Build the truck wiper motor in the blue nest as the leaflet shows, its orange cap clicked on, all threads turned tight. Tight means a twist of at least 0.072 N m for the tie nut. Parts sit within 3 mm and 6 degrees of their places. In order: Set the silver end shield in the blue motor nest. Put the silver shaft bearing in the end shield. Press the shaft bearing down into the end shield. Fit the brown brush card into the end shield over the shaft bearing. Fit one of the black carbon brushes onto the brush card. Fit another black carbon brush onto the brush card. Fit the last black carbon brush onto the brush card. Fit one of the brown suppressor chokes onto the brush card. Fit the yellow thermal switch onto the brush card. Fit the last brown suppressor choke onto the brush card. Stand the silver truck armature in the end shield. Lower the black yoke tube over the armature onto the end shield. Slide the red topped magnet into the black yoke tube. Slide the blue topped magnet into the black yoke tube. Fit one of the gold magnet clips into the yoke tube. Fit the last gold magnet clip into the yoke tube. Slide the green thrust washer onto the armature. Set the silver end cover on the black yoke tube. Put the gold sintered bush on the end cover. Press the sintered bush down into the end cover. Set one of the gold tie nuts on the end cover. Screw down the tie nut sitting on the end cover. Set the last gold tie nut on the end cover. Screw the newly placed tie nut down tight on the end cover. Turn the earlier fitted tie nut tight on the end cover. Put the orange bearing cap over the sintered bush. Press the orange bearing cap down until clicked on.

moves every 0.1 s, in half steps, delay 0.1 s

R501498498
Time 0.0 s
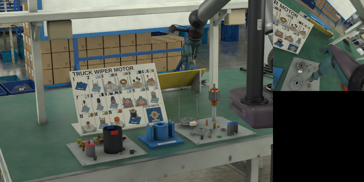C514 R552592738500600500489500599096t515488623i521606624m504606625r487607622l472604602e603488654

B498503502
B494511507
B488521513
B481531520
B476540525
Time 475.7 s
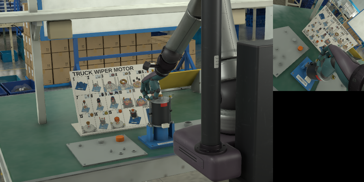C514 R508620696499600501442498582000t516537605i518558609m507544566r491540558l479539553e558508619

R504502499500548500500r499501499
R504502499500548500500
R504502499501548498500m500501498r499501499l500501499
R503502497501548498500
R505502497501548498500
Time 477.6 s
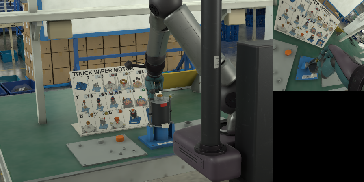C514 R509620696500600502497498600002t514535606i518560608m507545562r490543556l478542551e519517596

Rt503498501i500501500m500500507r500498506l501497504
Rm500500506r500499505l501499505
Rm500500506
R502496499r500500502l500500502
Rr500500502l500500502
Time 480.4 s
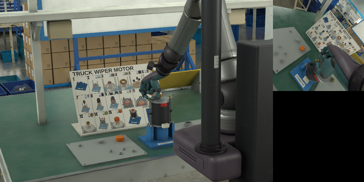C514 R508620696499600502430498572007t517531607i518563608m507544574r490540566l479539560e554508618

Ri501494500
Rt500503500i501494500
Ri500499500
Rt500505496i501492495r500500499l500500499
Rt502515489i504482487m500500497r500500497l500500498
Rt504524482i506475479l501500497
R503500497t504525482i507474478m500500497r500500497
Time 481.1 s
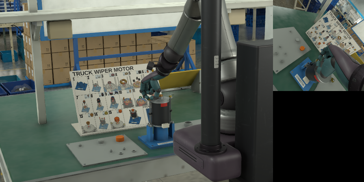C514 R508620696499600501430498572000t517536606i518558608m507544573r490540565l479539559e554508618

R503500497500512500500t504527480i507473477m500500497r500500497l501500497
R503500497500526500500m500500497r500500497
R503500497500532500500m500500497r500500497l500500498
R503500497500526500500m500500497r500501497l500500498
R504500499500518500500
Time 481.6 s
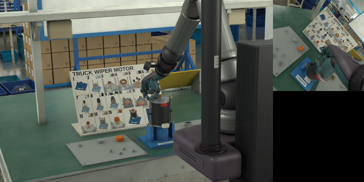C514 R508620696499600502440498580000t516537606i518558609m507544568r490540560l479539555e551508616

R504500499500516500500i507472476m500500497r500501498l500501498
R504500499500516500500
R504500499500516500500
R504500499500514500500m500501498r499501499l500501499
R506502498500514500500
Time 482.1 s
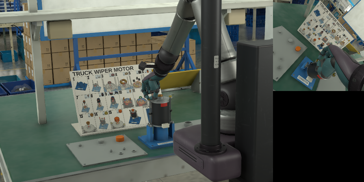C514 R508620696499600502451498587000t515537606i518558609m507544564r490541557l479540552e546508612

R506500498500514500500
R506502498500516500500r500502499l500501499
R504502499499516498500
R504500499499516498500
R504500499500512500500
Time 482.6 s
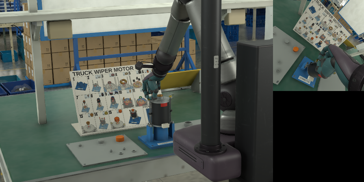C514 R508620696499600502461498592000t515537606i519558609m507545562r490543556l478542551e540509608

hold
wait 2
Rt505518488i504480486
Rt502505498i501494498
Rt500499500i500501500
Rt500496500i500504500
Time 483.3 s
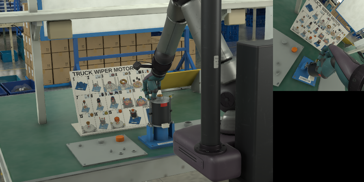C514 R508620696499600502466498594000t515537606i519558609m507545562r490543556l478542551e536509607

Rt500494501i499506500m500500501r500499501l500500501
Rt501494500i499505499m500499506r500498503l500498504
Rt502497500i499502499m500500507r500497504l500499503
Rt502500500m499500506r500499506l501498505
Ri500499500m499500506r500499504l501500503
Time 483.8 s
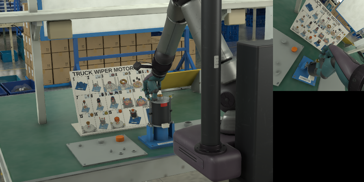C514 R509620696499600502466498594009t516530606i518564608m507544568r490541560l478540554e536509607

R503496497l500501503
Rm500500502r500500502l500500502
Rm500500502r500500502
R502498499r500500502
Rr500500502l501500501
hold
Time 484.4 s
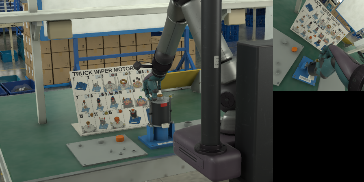C514 R509620696499600502466498594007t517531607i518563608m506544574r490540565l478540558e536509606

Rl501500501
Rl500499501
hold
Rt500497500i499502500
hold
Ri500502500
hold
R502496499
R502494499
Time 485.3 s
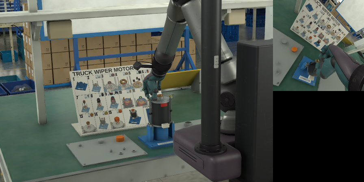C514 R509620696499600502466498594011t517529607i518565608m506544574r490540566l479539560e536509606

R504486499500498500500t500501499i500498499
R508472500500494500500t501507497i501493497m500500498r500500499l500500498
R516460504500484500500t500502499i500498499m500500499r500501500l500500499
R527460509500468500500t501509497i501492497m500500498r500500498l501501498e559484513
R537466515500452500500t500498501i500500501m500500501r500500501l501500501
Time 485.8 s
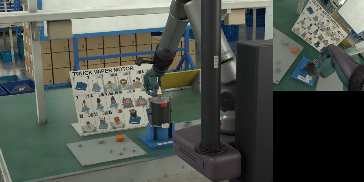C514 R510615696500600502460498592005t518533605i518562606m506544573r490541565l478539559e539508605

R546476519500440500500t500497502i500503502
R551482519501430502500r500500501l500500501
R556488522501426502500
R558496522501424502500
R558506522501424502500
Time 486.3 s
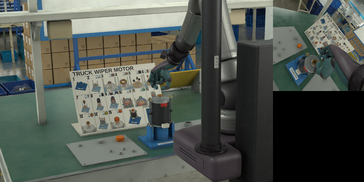C514 R520610701499600501421499562007t518531606i518563608m506544574r490540566l479539559e554507614

R555518520501428502500e517534578
R543526515500444500500
R527530507500464500500
R513524501
hold
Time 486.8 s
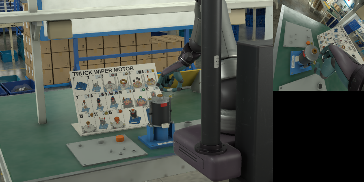C514 R529615705498600501403498523008t518531606i518563608m506544574r490540566l479539559e558513629

R501504498
R501500498500500500500
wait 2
R502506499
R502512499500506500500
R502516499500538500500
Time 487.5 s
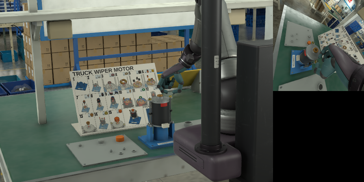C514 R530617705498600501402498521008t518531606i518563608m506544574r490540566l479539559e558514631

R501512498500576500500
R503504497500602500500
R505500495500604500500
R505500497502574499500
R503502497
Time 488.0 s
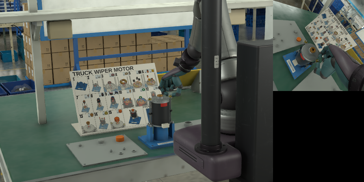C514 R530619705499600501427499568008t518531606i518563608m506544574r490540566l479539559e556510622

R502504499
R502502499500502500500t500505500i500495500
hold
Ri500495500
Ri501495500
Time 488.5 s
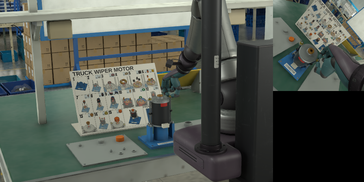C514 R530620705499600501439498579002t518535606i518560608m506544574r490540566l479539559e554509620

Rt500501500i500499500
Rt500499500i500500499
Rt501508495i502489493m500500499r500500499l500500499
Rt502518487i504479485m500500497r500500497l500500497
R501500498500504500500t504525481i507473478
R503500497500528500500i506473478m500500497r500500497l501501497
R503500495500556500500m500500497r500500497
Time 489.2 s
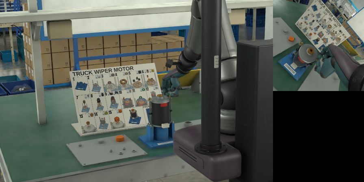C514 R530620705499600501440498580000t518537606i519558608m506544571r490540564l479539557e554509620

R503500495500572500500m500500497r500500497l501501498
R503502495500574500500i507472477m500500497r500500497l500500498
R503502497500566500500m500500497r500500497l500500498
R503502497499558498500
R503502497499552498500m500500497r500501498l500501498
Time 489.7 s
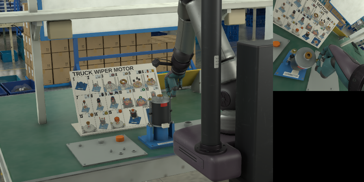C514 R530620705499600502483498599000t517538606i518559609m506544567r490540559l479540553e539510611

R503502497499548498500
R503500497500548500500
R503500497500548500500m500501498r499501499l500501499
R503500497500548500500
R503500497499546498500
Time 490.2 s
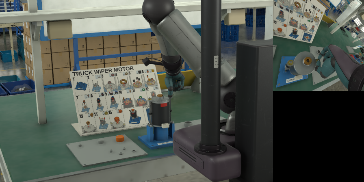C514 R530620704500600502521498598000t517538606i518559609m506544563r490541557l478541551e511524601

R503500497499540498500r500501499
R503500497499530498500
R504500499500522500500
R504500499500518500500
R504500499500516500500
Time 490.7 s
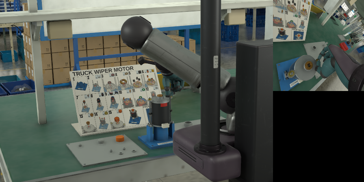C514 R530620704501600502548498588000t517538606i518559609m506545562r490542556l478542551e496540597

R504500499500516500500
R504500499498512501500
hold
hold
hold
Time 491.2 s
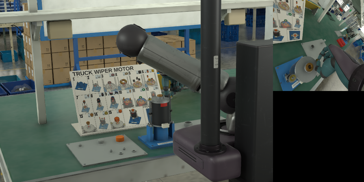C514 R530620704501600502556498583000t517538606i518559609m506545562r490542556l478542551e493545597

Rt504518487i505478485
Rt501506497i501493497
Rt500499500i500501500
R503500497t500497500i500504500
Rt500495500i500506500
hold
Rm500499503r500499502l500499502
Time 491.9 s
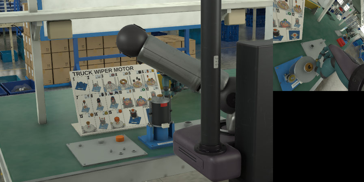C514 R530620704501600501557498582004t517534606i518562609m506545562r490542556l478542551e493545597

Ri499500499m500499506r500499504l500499503
Rm500500506l501498506
Ri500499499m500500506r500499506l500499504
R502496499m500500506l500500503
Rm500499504r500499505l500500502
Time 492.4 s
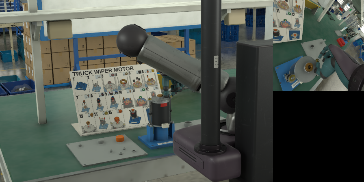C514 R530620704501600501557498582007t517532606i518563608m506544569r490541561l478540556e493545597

Rm500500502r500500502
Rm500500501r500500502
Rl501500501
Rm500500501
Rl500499501
Rl500499501
R504498499500492500500
R504498499500464500500
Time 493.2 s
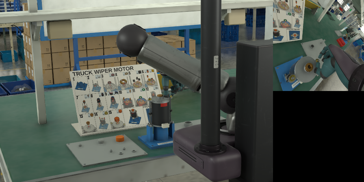C514 R530619704501600501556498583006t517532606i518563608m506543574r490540566l478539560e493545597

R504500501501432502500
R504500501501416502500
R504498501501418502500e674356555
R500496500502422499500e674390555
R500494500502424499500e662424554
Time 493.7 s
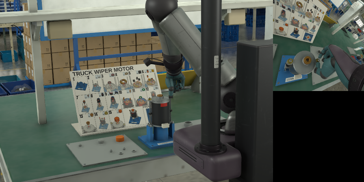C514 R530620704500600500509500600006t517532606i518563608m506543574r490540566l479539560e516520604

R500492500502426499500e644448550
R502494499502426501500e618470547
R500494500502426501500
R501496502502442501500
R500500500e533500522
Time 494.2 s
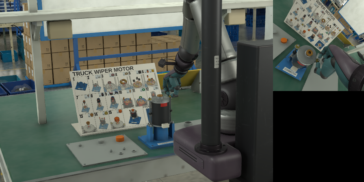C514 R530619705500600502454498589006t517532606i518563608m506543574r490540566l479539560e546509615

R499504498e516502512
Rt500502500i500498500e508502506
R501502498t500504500i500495500
hold
Ri501495500
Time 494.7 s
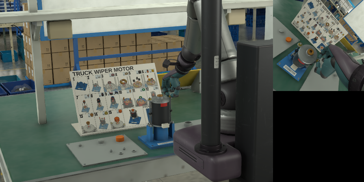C514 R530620705499600502446498584002t517534606i518560608m506543574r490540566l479539560e550509618

Rt501502500i501495500
Ri500499500
Rt501504497i501493496m500500499r500500499l500500499
Rt502515490i504483488m500500497r500500497l501500498
Rt503524482i506475479l501500497
R503498497500504500500t504525482i507475478m500500497r500500497
R503498497500510500500t504526481i507473478m500500497r500500497l501500497
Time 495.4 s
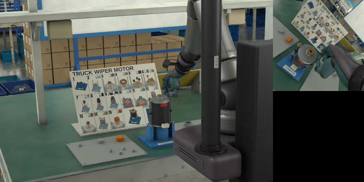C514 R530620705499600502446498584000t518537605i518558608m506543571r490540564l479539557e550509618

R503498497500520500500i507473477m500500497r500500497
R503500497500532500500m500500497r500500497l500500498
R503500497500542500500m500500497r500500497l500500498
R503500497500548500500
R503502497500548500500m500500497r500501498l500501498
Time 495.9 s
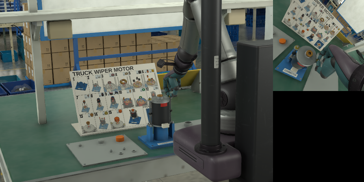C514 R530620705500600502465498594000t517537606i518558609m506543566r490540559l479539553e547509615

R503502497500548500500
R503502497500548500500
R503502497500548500500m500501499r499501499l500501499
R503502497500548500500
R503502497500546500500
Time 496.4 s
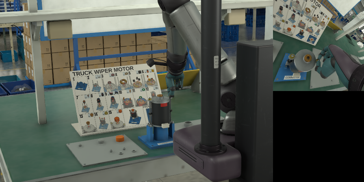C514 R530620704500600502502498600000t517537606i518558608m506544564r490541557l478541552e526514607

R503500497499536498500m500501499r500501499l500501499
hold
hold
hold
hold
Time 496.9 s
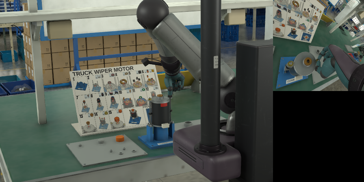C514 R530620704501600502521498598000t517537606i519558608m506545562r490542556l478542551e510525601

Rt503518488i504480487r500501500
Rt501505498i501495498r500501500
Rt500499500i500502500r500499500
Rt500496500i499504500r500499500
Rt500494501i499505500
R502500499t500496500
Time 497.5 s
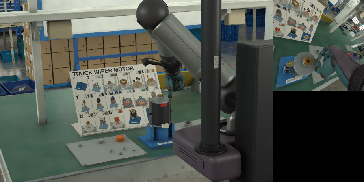C514 R530620704501600502521498598003t517535606i518560608m506545562r490542556l478542551e509525600

Rt500498500m500499504r500500503l501498502
Rm500498507r500499504l501498505
Rm500498507l500499504
R502496499m500500506r500499506l500499502
Rm500500505l500499504
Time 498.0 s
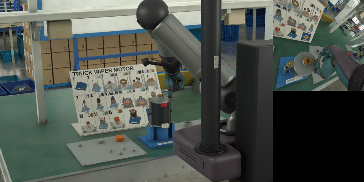C514 R530620704501600502521498598006t517532606i518563608m506543570r490541560l478540555e509526601

Rr500500504
Rl501500503
Rr500500501
Rl500500501
Rl500500501
Rt501499500
hold
R504498499501496502500
R504498499501480502500
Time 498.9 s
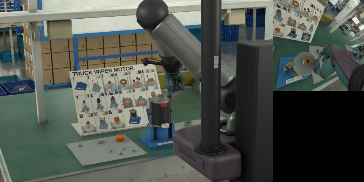C514 R530619704501600502521498598007t518531606i518563608m506543574r490540566l479539560e509526600

R504498499500470500500e568450523
R504498499500476500500
R502500499500488500500
R499502498
Rt500505500i501494499
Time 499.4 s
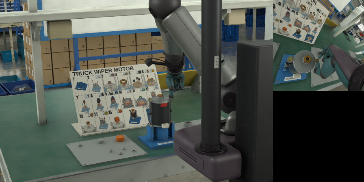C514 R530620704500600502507498600007t518531606i518563608m506543574r490540566l479539560e519518604

hold
Ri501495500
Ri499500500
Rt500498500i500498499
Rt501510494i502487492m500501498r500500498l500500498
Rt503520486i505478484m500500497r500500497
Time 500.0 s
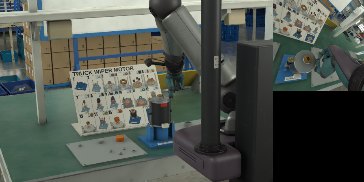C514 R530620704500600502506498600001t518535606i518558608m506543574r490540566l479539560e519518604

Rt504524482i507475479m500500497r500500497l501500497
R503500497500504500500i506475479m500500497r500500497
R503500497500516500500t504525481i507473478m500500497r500500497l501501497
R503500497500530500500m500500497r500500497
R501500498500538500500m500500497r500500497l500500498
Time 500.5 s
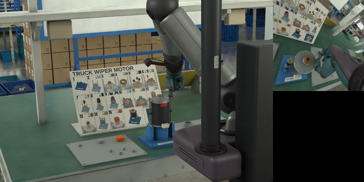C514 R530620704500600502512498599000t518537605i518558608m507543569r490540561l479540555e517520603

R503500497500542500500m500500497r500501497l500500498
R503500497500544500500
R503500497500544500500m500500497l500501498
R503500497500544500500m500501498r499501498
R503500497500540500500e446582492
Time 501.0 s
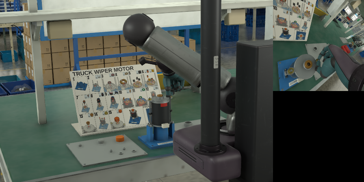C514 R530620704501600502543498590000t517538606i518558608m507544564r490541557l479540552e499537597

R503500497500526500500
Rm500501499r500502499l500501499
hold
hold
Rt503517488i504480487
Rt501504498i501495498r500499500
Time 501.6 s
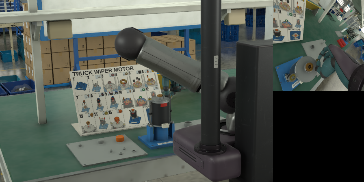C514 R530620704501600502555498583000t517538606i518558608m507545563r490543556l478542551e492547596

Rt500499500i500501500
Rt500496500i499504500
Rt500495500i499505500
hold
Rt500497501m500499504r500500503l500499503
